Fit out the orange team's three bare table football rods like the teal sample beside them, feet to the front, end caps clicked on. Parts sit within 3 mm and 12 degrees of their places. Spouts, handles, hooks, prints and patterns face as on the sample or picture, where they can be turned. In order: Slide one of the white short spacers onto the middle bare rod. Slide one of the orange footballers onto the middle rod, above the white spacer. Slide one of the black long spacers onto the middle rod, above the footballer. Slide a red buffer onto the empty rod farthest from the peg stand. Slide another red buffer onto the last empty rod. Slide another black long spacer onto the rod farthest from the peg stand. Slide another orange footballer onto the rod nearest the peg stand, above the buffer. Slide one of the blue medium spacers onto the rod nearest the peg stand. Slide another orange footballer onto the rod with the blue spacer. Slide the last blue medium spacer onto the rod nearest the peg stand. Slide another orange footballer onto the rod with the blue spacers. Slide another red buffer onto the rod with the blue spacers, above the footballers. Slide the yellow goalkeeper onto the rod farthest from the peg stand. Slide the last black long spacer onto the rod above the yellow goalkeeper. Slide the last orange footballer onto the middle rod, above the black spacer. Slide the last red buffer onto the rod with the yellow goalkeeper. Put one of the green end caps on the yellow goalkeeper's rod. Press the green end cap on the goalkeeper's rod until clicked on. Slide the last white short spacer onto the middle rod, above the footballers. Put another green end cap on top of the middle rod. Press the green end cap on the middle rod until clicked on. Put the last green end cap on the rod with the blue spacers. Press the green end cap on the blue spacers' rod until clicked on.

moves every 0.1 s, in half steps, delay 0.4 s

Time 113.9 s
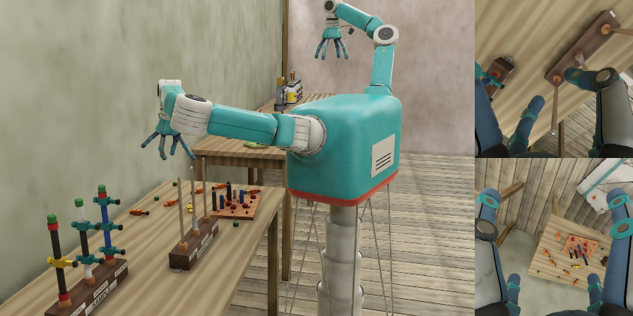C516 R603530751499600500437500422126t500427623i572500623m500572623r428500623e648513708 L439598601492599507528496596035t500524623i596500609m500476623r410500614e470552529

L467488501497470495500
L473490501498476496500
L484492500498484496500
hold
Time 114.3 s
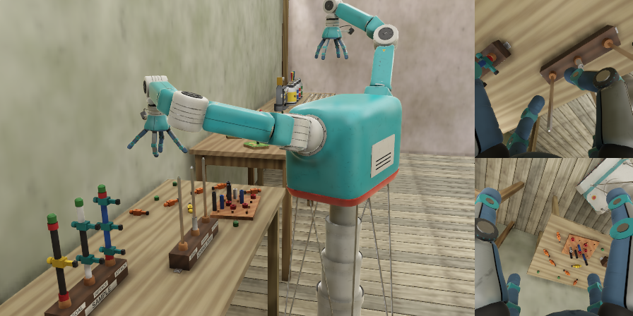C516 R603530752499600500438500422126t500427623i572500623m500572623r428500623e648513708 L431595601498600502502498600035t500524623i596500609m500476623r410500614e467551537

L500498500500500500500
hold
hold
B505500493
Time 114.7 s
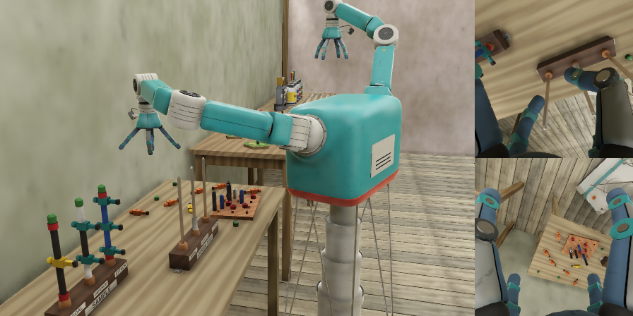C516 R602530752499600500437500422126t500427623i572500623m500572623r428500623e648513708 L427594602501600500489500599035t500524623i596500609m500476623r410500614e466551541

B515500479
L499498504 B526499460
R498502506 L498500509 B535498445
B541498435
B543496434
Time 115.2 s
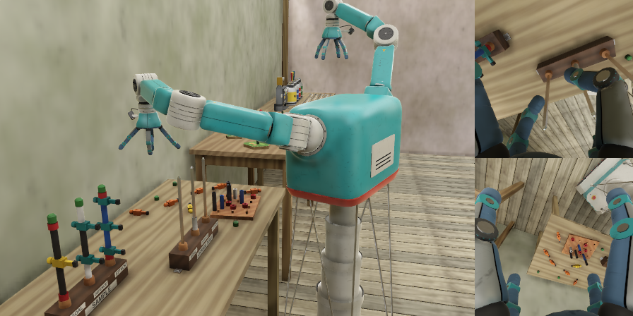C516 R603530752499600501437500423126t500427623i572500623m500572623r428500623e648513709 L426594604500600501491499600035t500524623i596500609m500476623r410500614e462551545

B542495442
R502498501 B535494457
R502498501 B525492479
B513491503
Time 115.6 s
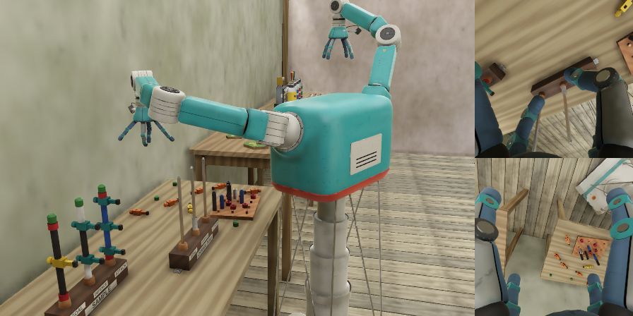C516 R615530758500600500425500434126t500427623i572500623m500572623r428500623e653513706 L416594642500600500508500600035t500524623i596500609m500476623r410500614e439551581

R501494492 L501494487
hold
hold
hold
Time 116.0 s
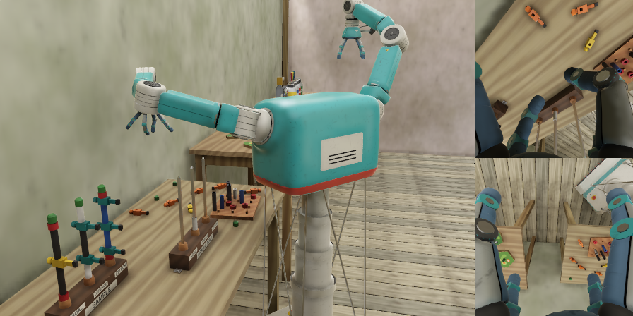C516 R626531761499600500415500447126t500427623i572500623m500572623r428500623e655513705 L412594678501600500524500597035t500524623i596500609m500476623r410500614e428551605

hold
hold
hold
hold
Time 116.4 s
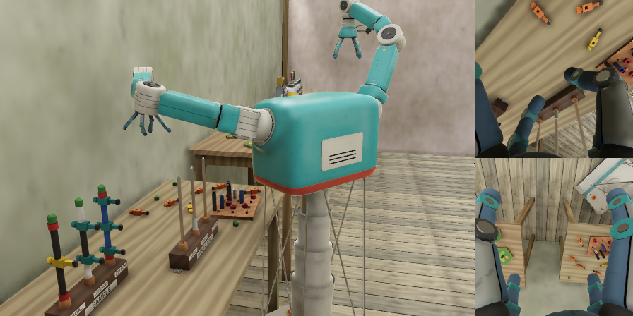C516 R623530762499600501417500444126t500427623i572500623m500572623r428500623e653513707 L411594671500600500520500598035t500524623i596500609m500476623r410500614e429551602

hold
Li499500500 B500500500
Li489500508
Li486500510
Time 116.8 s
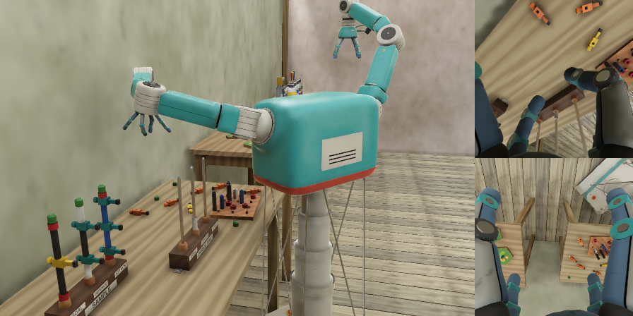C516 R622530762500600501417500444126t500427623i572500623m500572623r428500623e653513707 L411594671500600500520500598035t500524623i596500609m500476623r410500614e429551602

Li485500509
Li487500507
Li490500505
Li491500503
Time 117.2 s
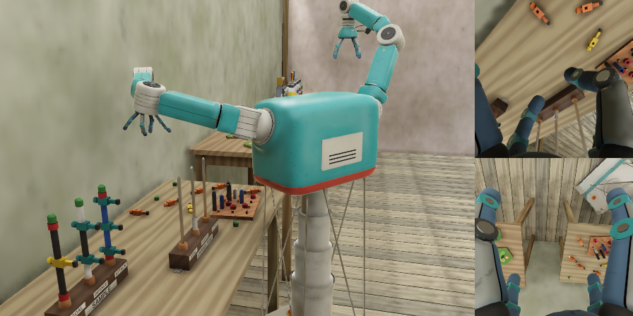C516 R623530762500600501417500444126t500427623i572500623m500572623r428500623e653513707 L411594671500600500520500598035t500524623i591500613m500476623r410500614e429551602

Li493500502
Li494500501
Li495500501
hold
